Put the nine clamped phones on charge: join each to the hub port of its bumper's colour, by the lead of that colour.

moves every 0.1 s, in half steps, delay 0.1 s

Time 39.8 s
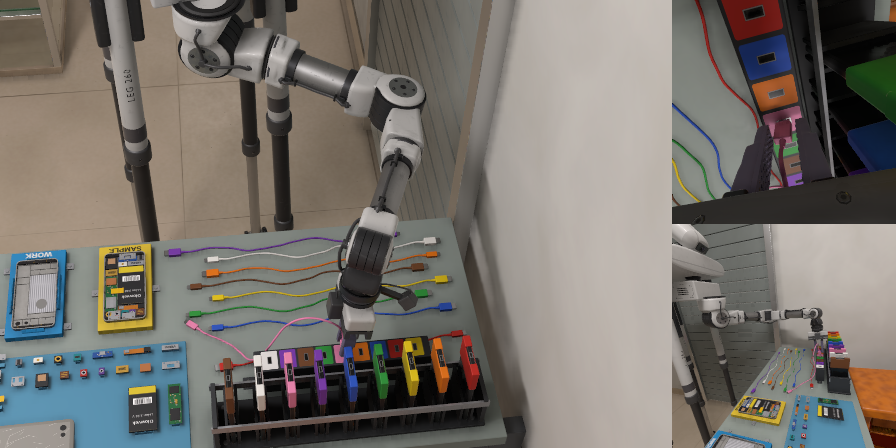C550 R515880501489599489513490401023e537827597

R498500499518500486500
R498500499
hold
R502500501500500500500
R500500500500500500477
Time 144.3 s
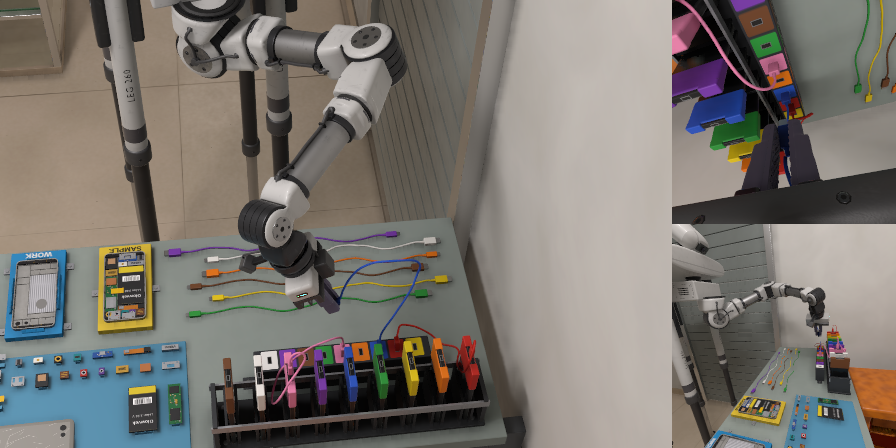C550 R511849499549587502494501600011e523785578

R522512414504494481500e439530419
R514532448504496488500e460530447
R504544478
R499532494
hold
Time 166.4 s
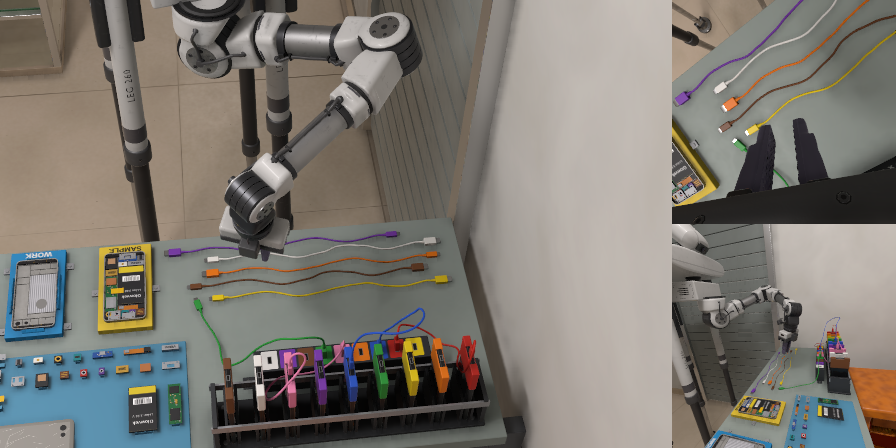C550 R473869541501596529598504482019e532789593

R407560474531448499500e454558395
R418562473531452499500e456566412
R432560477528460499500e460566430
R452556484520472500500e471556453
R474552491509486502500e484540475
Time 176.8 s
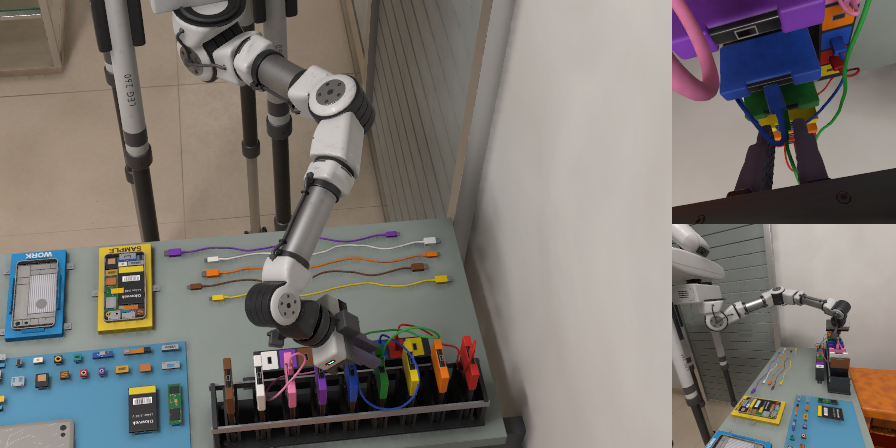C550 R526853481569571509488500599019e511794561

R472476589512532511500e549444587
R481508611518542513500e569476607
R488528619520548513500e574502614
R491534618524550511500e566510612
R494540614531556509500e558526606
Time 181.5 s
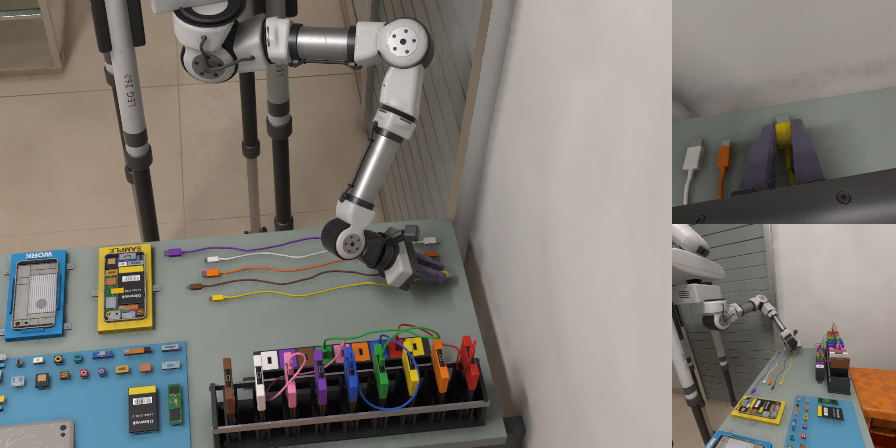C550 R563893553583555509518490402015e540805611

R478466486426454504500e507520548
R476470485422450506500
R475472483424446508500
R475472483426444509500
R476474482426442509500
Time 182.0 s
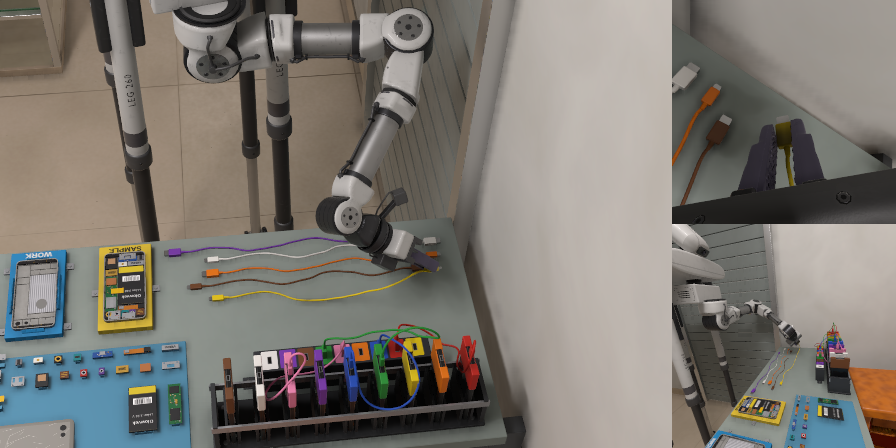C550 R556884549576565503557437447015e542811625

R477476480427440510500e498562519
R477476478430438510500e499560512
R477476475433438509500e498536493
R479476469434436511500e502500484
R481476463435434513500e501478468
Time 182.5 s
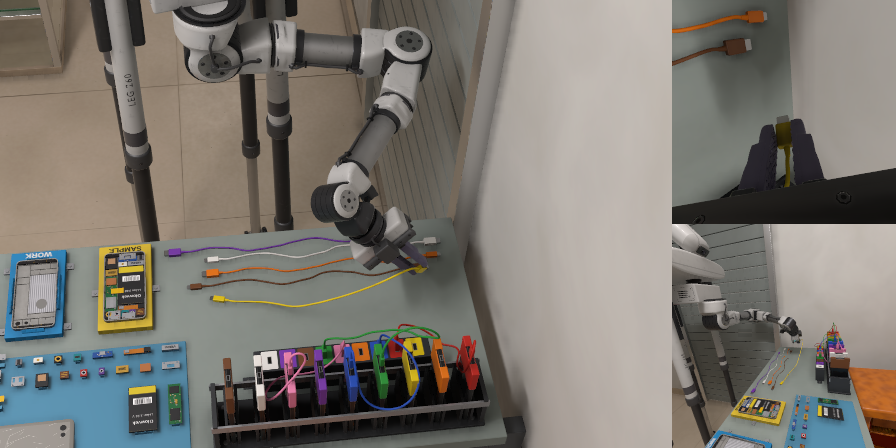C550 R550877543569573498569436532015e542826629

R481478456438434513500e502476464
R483476447440434513500e501478458
R488478433442434514500e499494449
R494478422445434513500e496500439
R498482410451438515500e491498426
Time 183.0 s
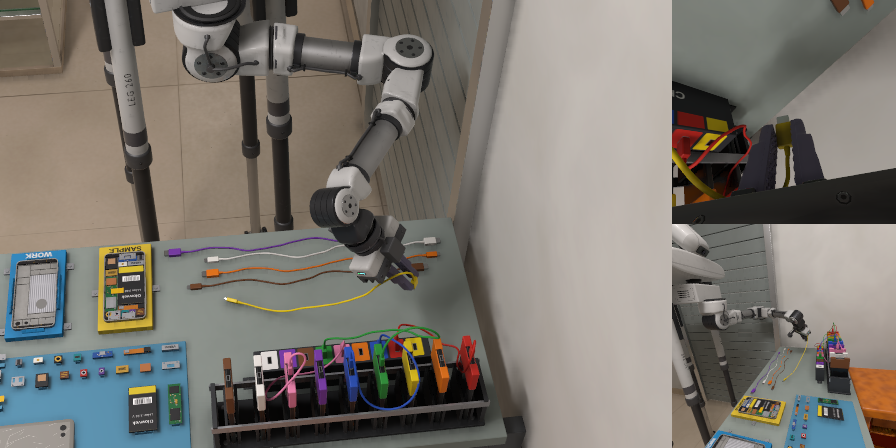C550 R545871528561579494533481592015e542822618

R502486404456442515500e486512419
R505498411463452512500e483528427
R504516425471464508500e484532445
R503534457484480505500
R501542486
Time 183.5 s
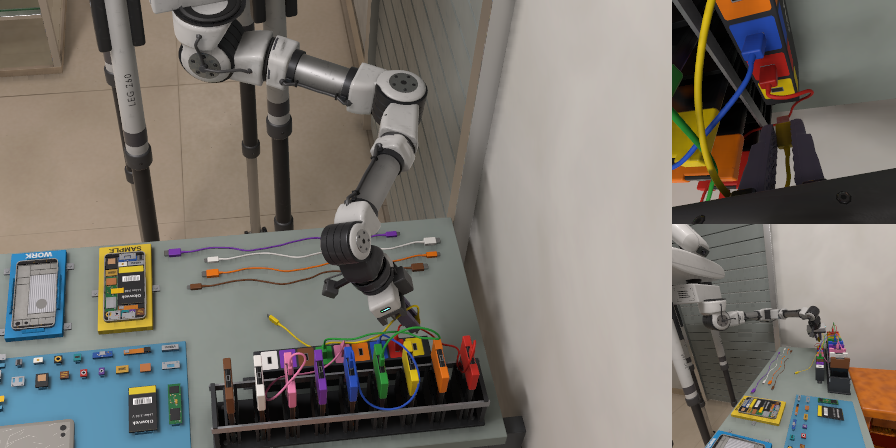C550 R545871506554584492490516598015e538826599

R501528498498500499500
hold
R500502503
hold
hold
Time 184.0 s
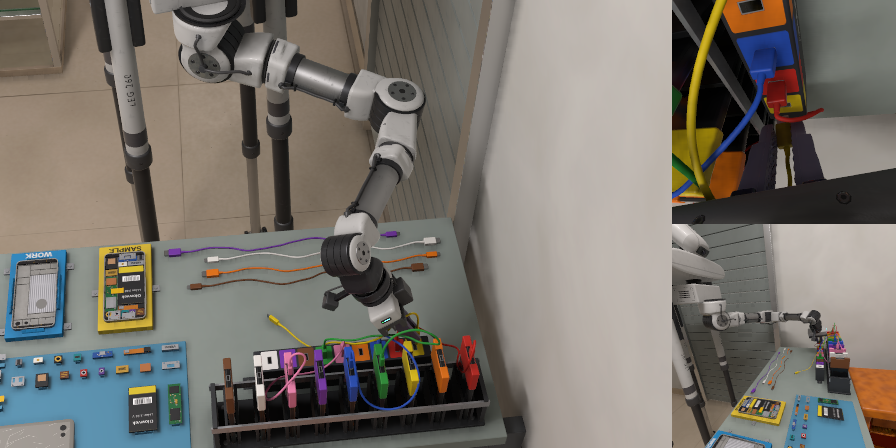C550 R545876505555583492489517598015e538830597

R500500500
R500504500500498500500
R500510500
R499514502
R499512502
R500510500
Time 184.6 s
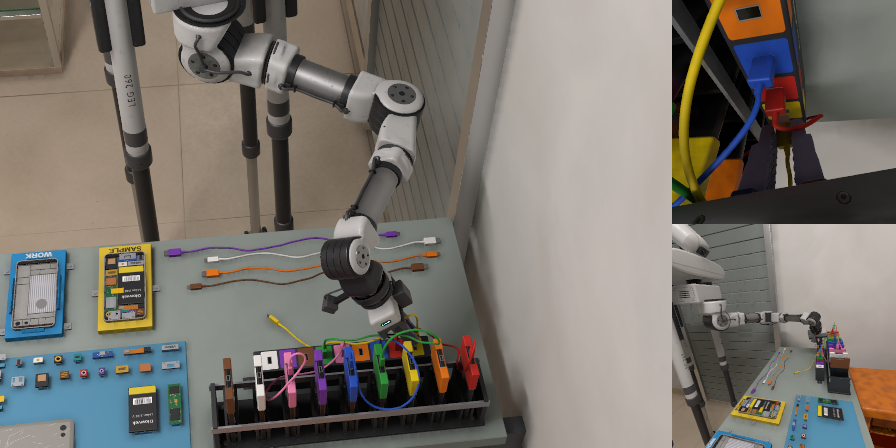C550 R545878505555583492488517598015e537831597

R500508500
R500510500
R501510498
R501512498
R500516500e500500500
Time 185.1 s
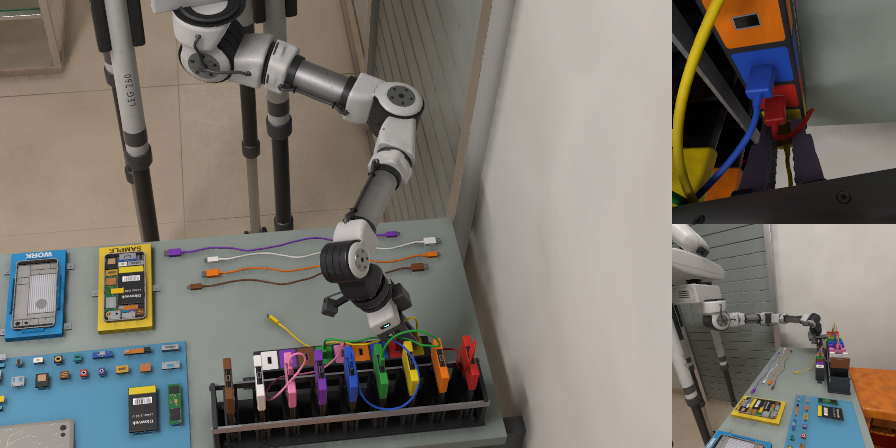C550 R545880505555583492488517598015e537833597

R500514500
hold
R500512500500500503500
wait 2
R500508500
R500502500500500503510
R500502500502500501508
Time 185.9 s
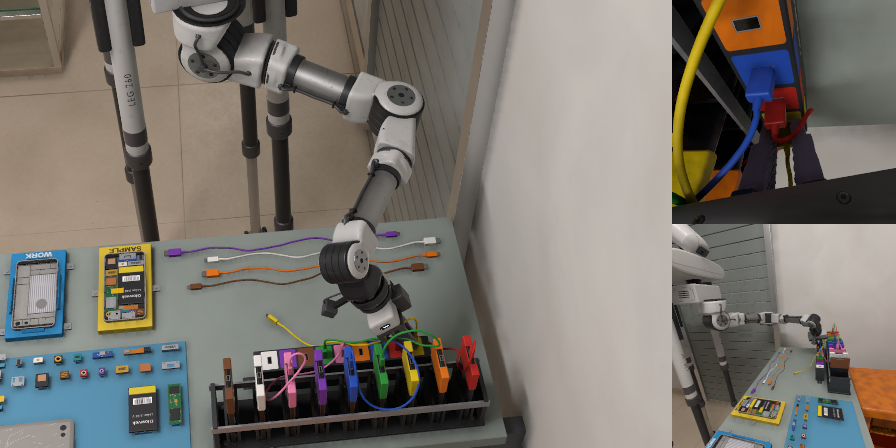C550 R545881505555583492488518598015e537832597

R500502500502500501500
hold
R500500500499500504500
R503498500498502516500
R503496500497504528500
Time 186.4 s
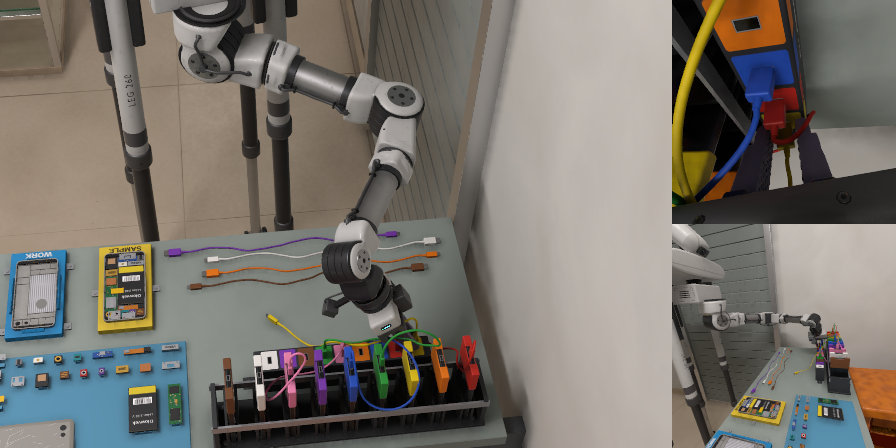C550 R545881505552585492487517598023e537832598

R503496500496506535500
R503496500498506536500e502510517
R503496500501506536500
R501498498505506534500
R501498498509504532500
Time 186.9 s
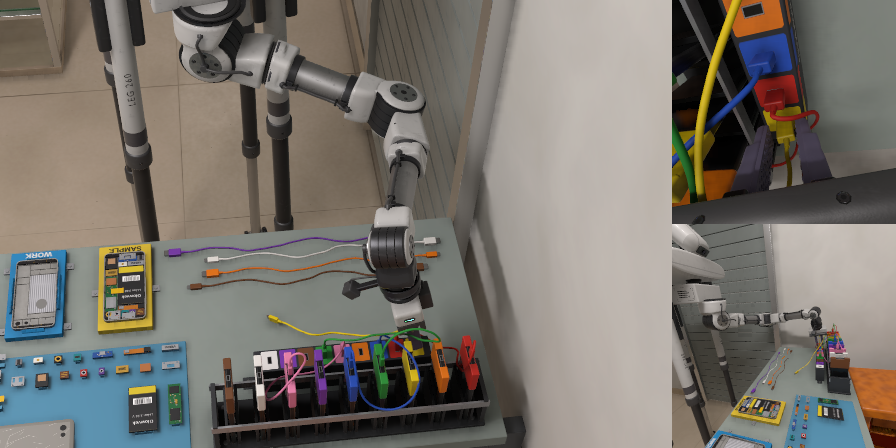C550 R546880505522597490487513598023e538835601

R501498498511502528500
R501498498512502521500
R500498500512502517500
hold
hold
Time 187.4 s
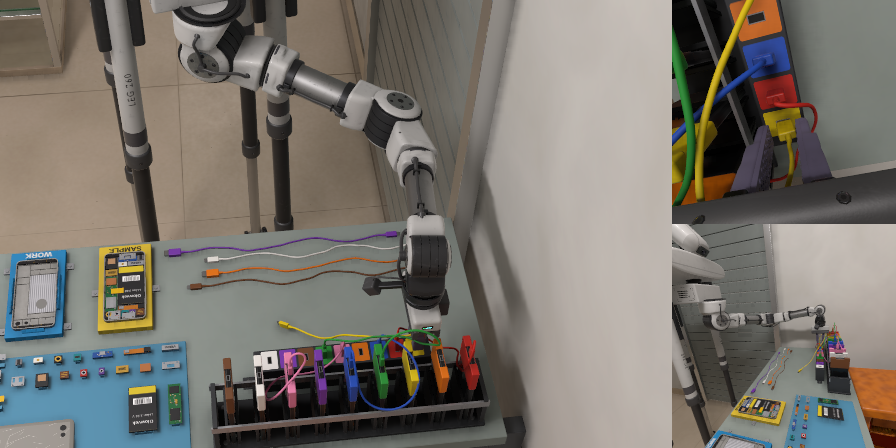C550 R546879505500600500488500599023e536835595

R500500500500500500500
R501500498500500500477
hold
R500500500
hold
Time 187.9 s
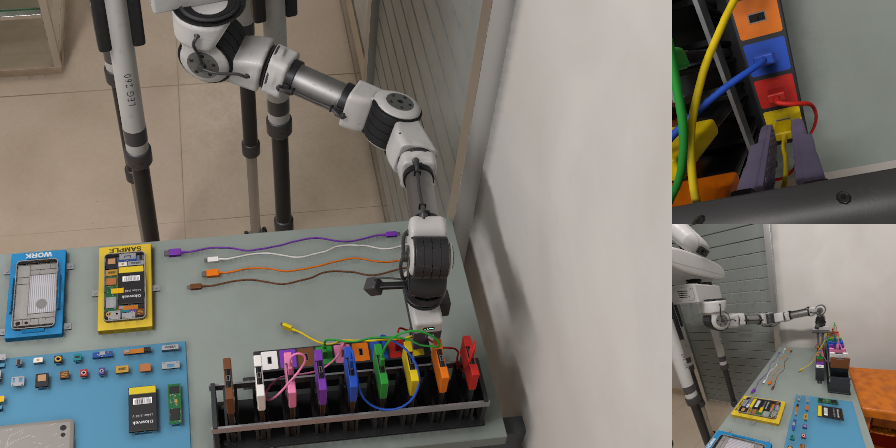C550 R546879505500600500488500599015e536834594

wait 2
R500502500
R500506500
R500510500e500500503
R500516500e500502503
R500524500e500504500
R500530500e499510502
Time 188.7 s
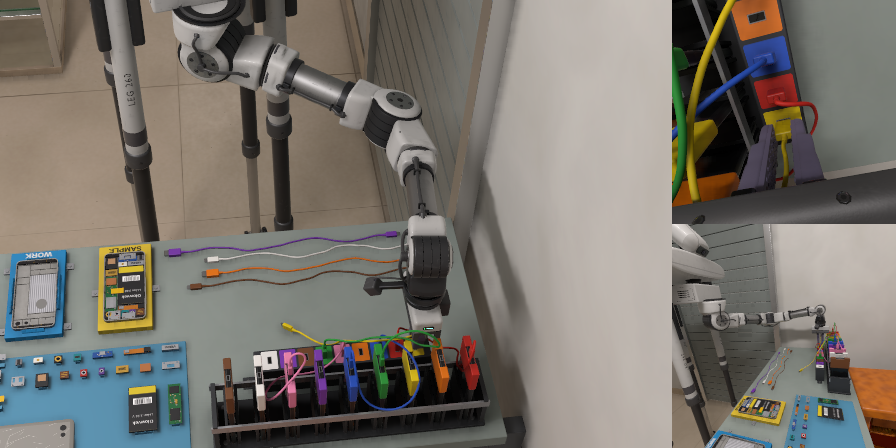C550 R546880505500600499488501599015e536834594

R500528500e497516500
Re498512499
R500522500
R500510503
R500504503
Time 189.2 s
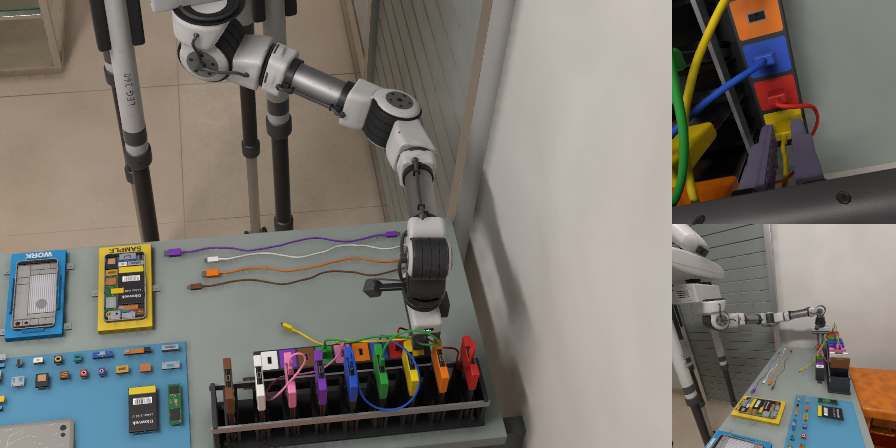C550 R546880505501600499488501599015e536834594

R502500501
R502498501
hold
hold
R500498503500500500510
R500498503500500500508
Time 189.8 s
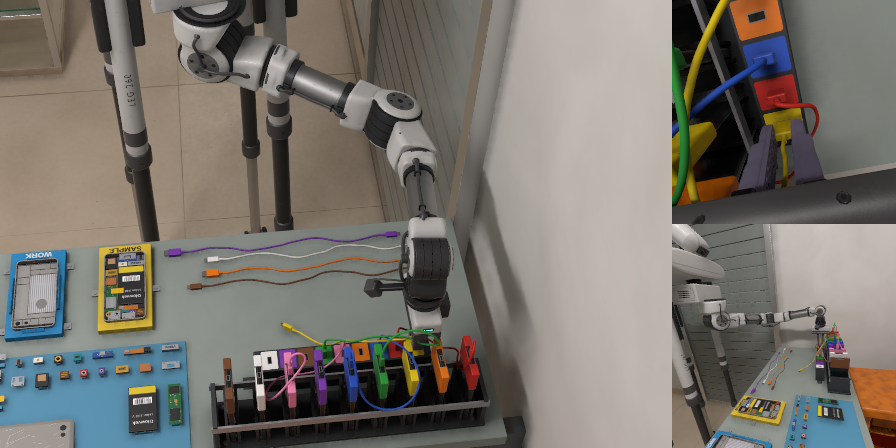C550 R546880505500600500488500599015e536834594

hold
R502498501503498500500
hold
R498500499
R496486499
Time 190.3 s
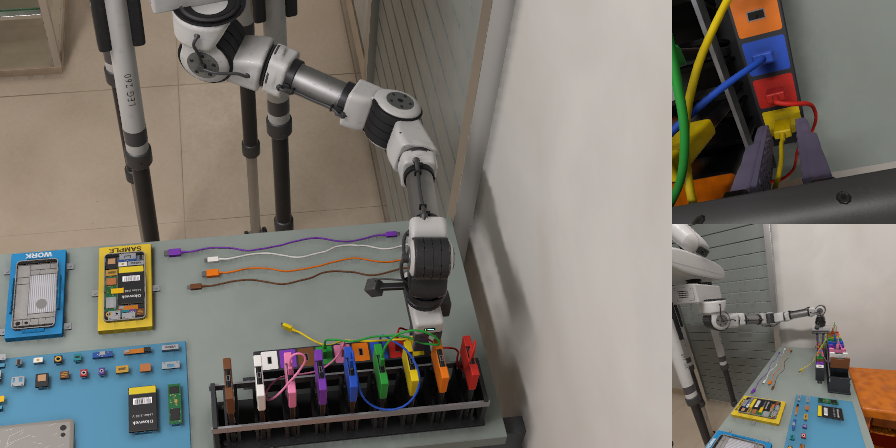C550 R547880505500600500487500599023e536834594

R491460498
R487432498
R481410498e505440494
R479400512499504502495e510422513
R478400536498510503500
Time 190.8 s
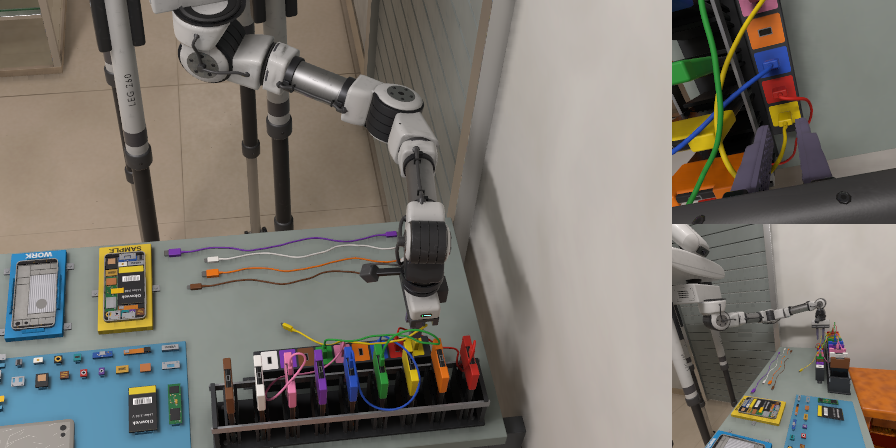C550 R543867504500600500487500599023e536827593

R478420566496516505500
R478446592496520505500
R475466606496526505500e518416629
R462480609495532504500e511410638
R445494606496534505500e503476612
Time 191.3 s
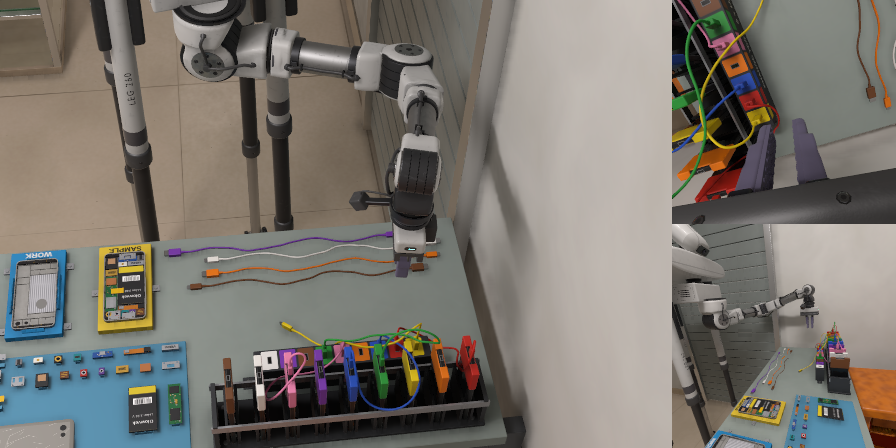C550 R537848523497600496504504600018e542812613

R425510586496540505500e500514583
R412526564500540503500e500522550
R399536541504540505500e502530514
R395548516507538508500e504530481
R400562492509536512500e505534451
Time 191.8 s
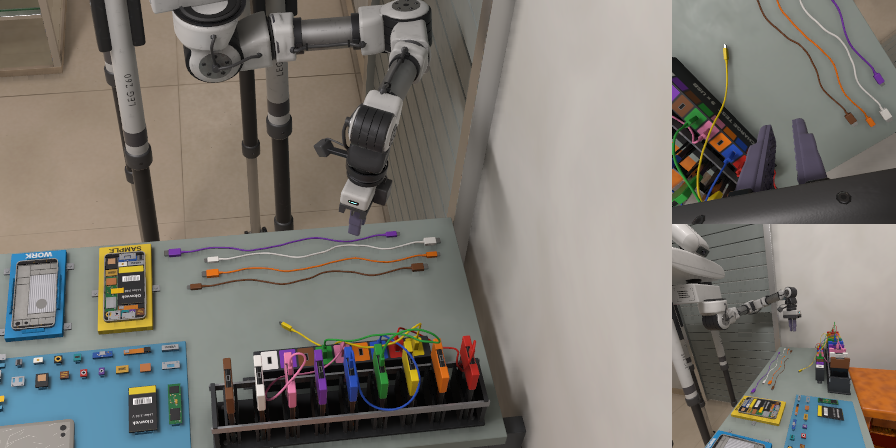C550 R517851544493600497538505593018e542812632

R415570470512530517500
R433576452516522522500
R452580441519514524500
R468582433522510524500
R483578437519506522500
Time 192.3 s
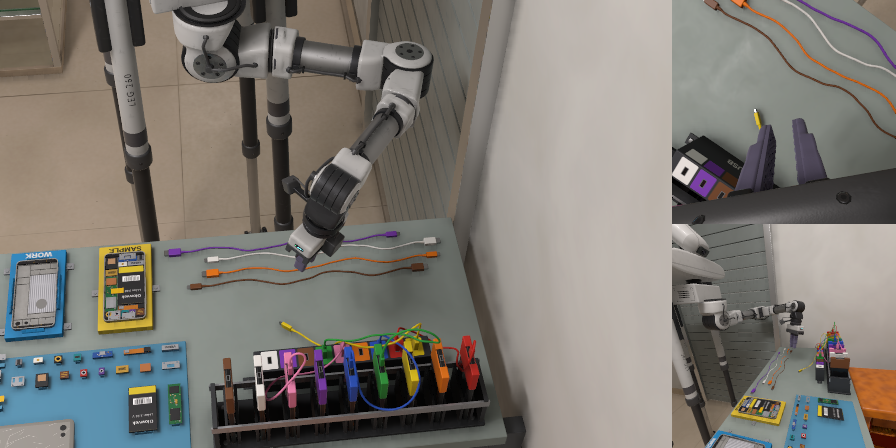C550 R496871536478597513558502581018e542824612

R491572446515504516500e477540430
R496562462512502511500e480532450
R499552482505500506500e488526476
R500536493
R501516498
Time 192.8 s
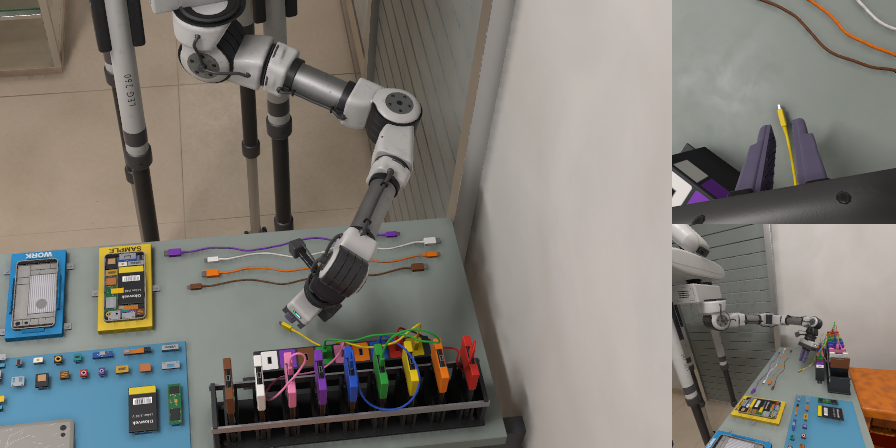C550 R493889524465590527561499579018e536835595

hold
hold
hold
R496508502500496500500
R488518506500494500500
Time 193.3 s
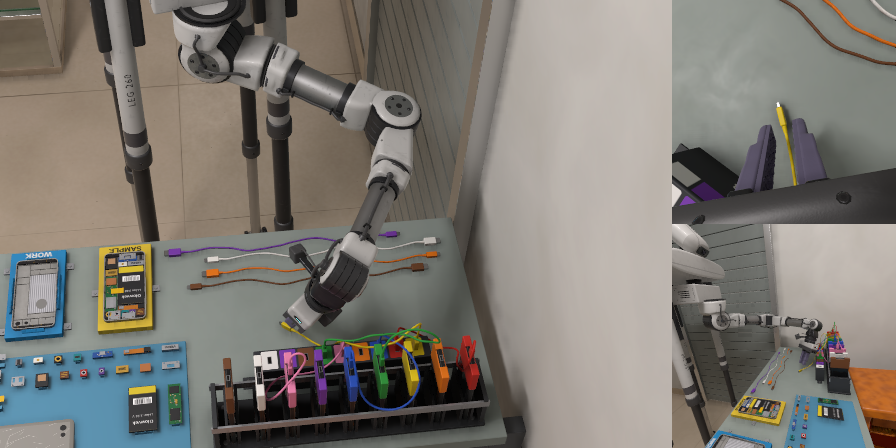C550 R493891523465590527561500579018e536836595

R484526508500492500500
R484530508500490500500
R485528506500492500500
R490526503500494500500
R496520502
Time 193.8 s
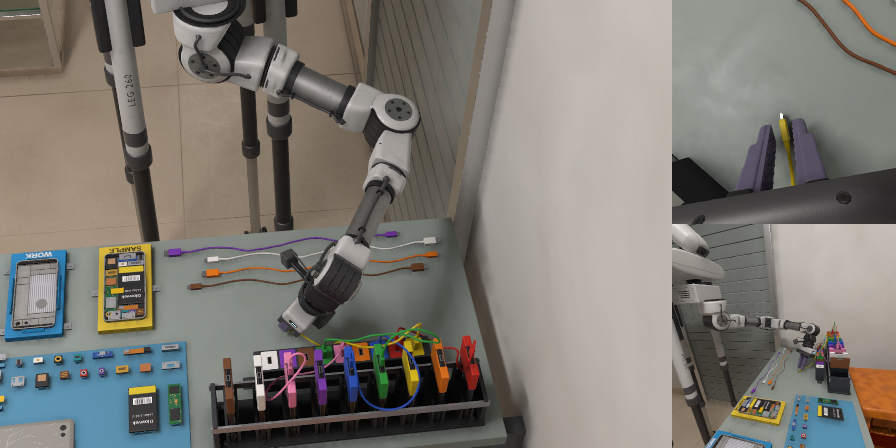C550 R489898525464590524555500583018e536841598

R499516502
hold
R500502500500498500492
R500500500500484500500
R501500498500470500500e506502525
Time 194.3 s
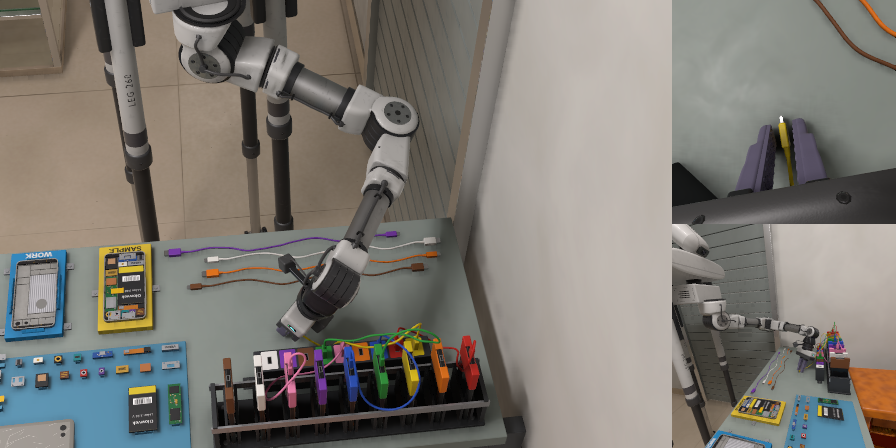C550 R489901525463590524554500584018e535843599

R498500499500464500500
R498500499500464500500
R500498497500464500500
R501498498500464500497
R500500500500464500500e505504534
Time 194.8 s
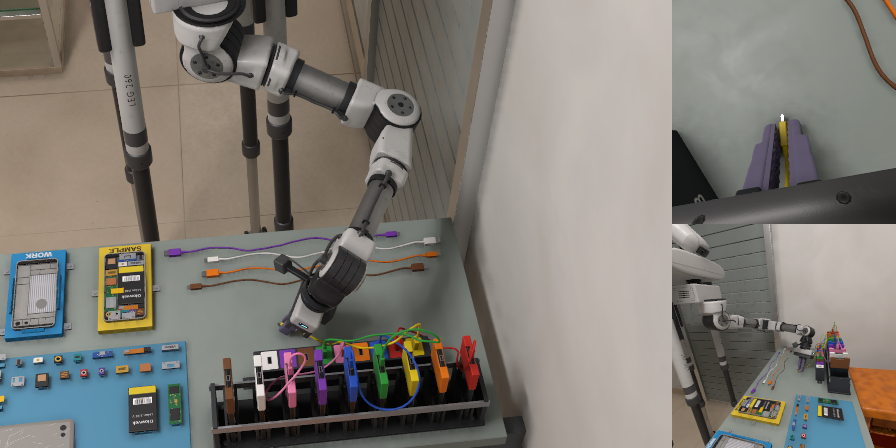C550 R489901525458590511525500597009e537845606

R498500499500466503503
R501498498501478516500
R503498500499492527500
R503498500499500532500
R502498501500502533500
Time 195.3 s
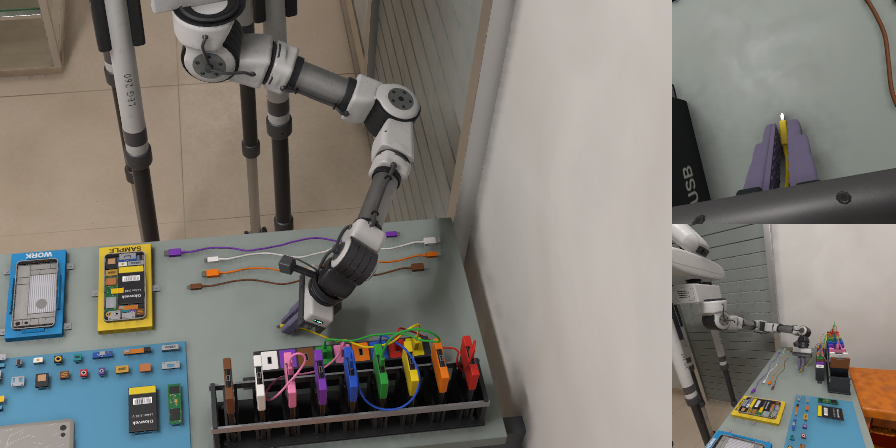C550 R489901525447585500501500600009e537849614

R503498500500500533500
R501498498500500530500
R501498498500500530500
R502498501500500530500e488524496
R502502501500500520500
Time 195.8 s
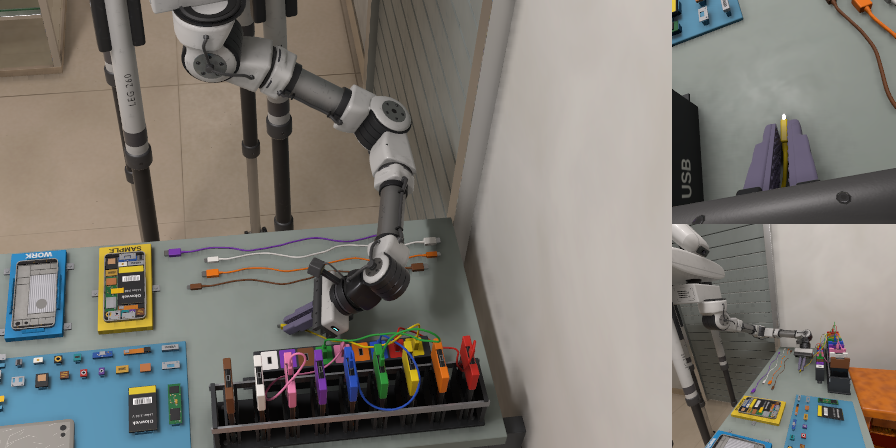C550 R489900525425566501501500600009e533859615

R500508500
hold
hold
R500506500501500498495
hold
hold
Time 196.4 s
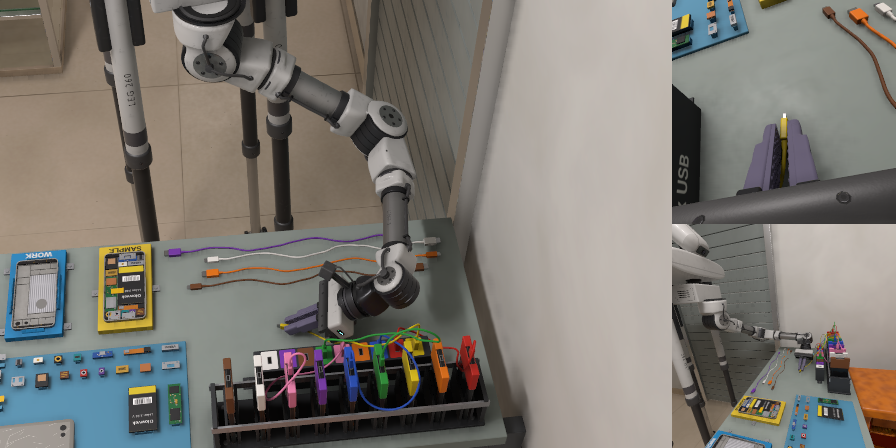C550 R490901525419558501501500600009e532861615

hold
hold
hold
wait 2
R503478502496502495500
R507452508490504490500
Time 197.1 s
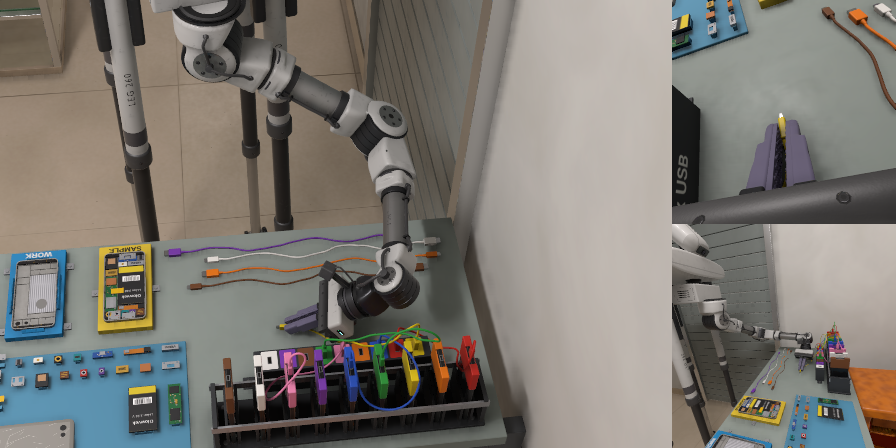C550 R489901525419558501501500600006e532861615

R518436523476508479500
R528432539460516467500
R539432547451522458500e519456577
R545434549449526454500e515452579
R552434547452530451500e509454577
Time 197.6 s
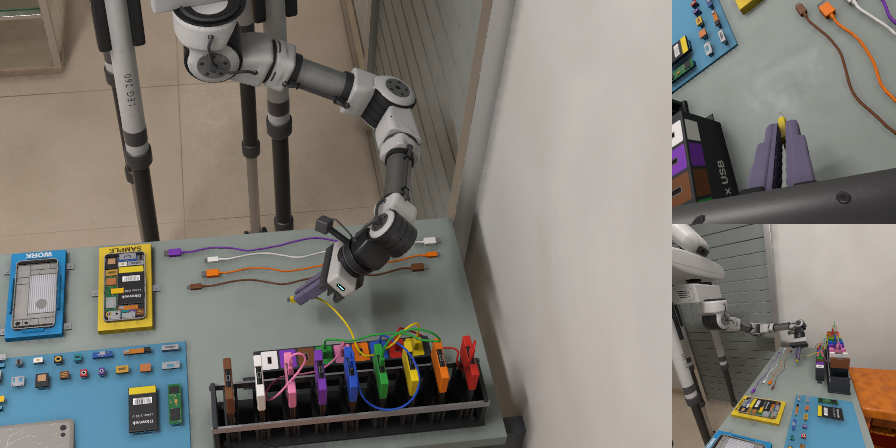C550 R496885532434575491516526595006e536853628

R560434540455532451500e504458568
R571436529459534451500e501462558
R579438515462534451500e501464546
R582438494465534453500e503466525
R579440472469534454500e508466499
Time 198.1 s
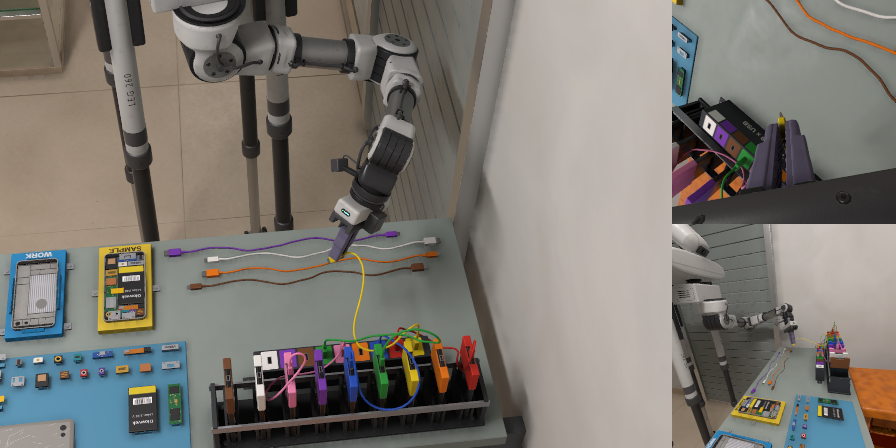C550 R513867541467590470559544567006e538841645

R572446444474532458500e515462471
R561454423477530460500
R550460407482526464500
R543468397485522466500e515466421
R535474391487518470500e510466417
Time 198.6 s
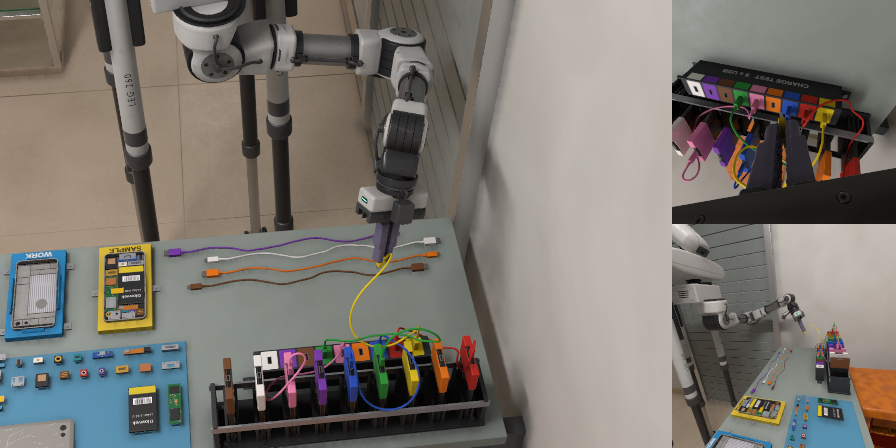C550 R531852525490589456589528535006e541832636

R530478387489518474500e505468411
R528484386491516476500e500470404
R526494389492514477500e493480410
R522504401494510481500e489488422
R518518420496508485500e488496436
